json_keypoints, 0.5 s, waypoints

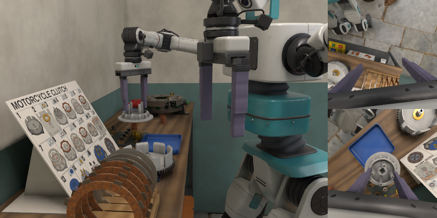R 451 -227 977, -1 -1 -100, 93 37 -1, 71. L 383 350 1044, 0 0 -100, 0 100 0, 128. Base. Camera 657 900 1196, -27 -94 -20, -96 28 -2
{"right": {"points": [451.3, -225.4, 1096.6, 408.6, -243.6, 977.0, 492.7, -210.0, 976.2]}, "left": {"points": [383.4, 349.7, 1164.4, 383.3, 423.9, 1044.6, 383.5, 275.9, 1044.3]}, "base": [0.0, 0.0, 0.000]}

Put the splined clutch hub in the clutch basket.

{"right": {"points": [462.8, -26.6, 1100.0, 425.5, -42.1, 980.1, 499.9, -11.3, 979.9]}, "left": {"points": [383.2, 350.1, 1164.4, 383.1, 424.1, 1044.4, 383.3, 276.1, 1044.4]}, "base": [-0.2, 0.0, 0.000]}
